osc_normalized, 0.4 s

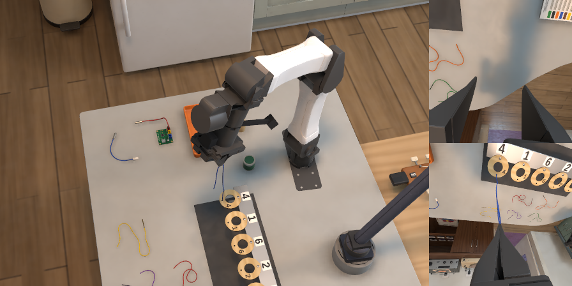R 305 -162 250, 35 19 -92, -49 87 -1, 0. L 396 296 108, 0 -1 -100, 4 100 -1, 75. Camera 436 586 1438, -9 -56 -83, -99 15 0

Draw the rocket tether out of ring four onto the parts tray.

[-0.002, 0.000, 0.199, 0.082, -0.150, 0.001, 1.00, 0.000, 0.000, 0.000, 0.000, 0.000, 0.000, -1.00]
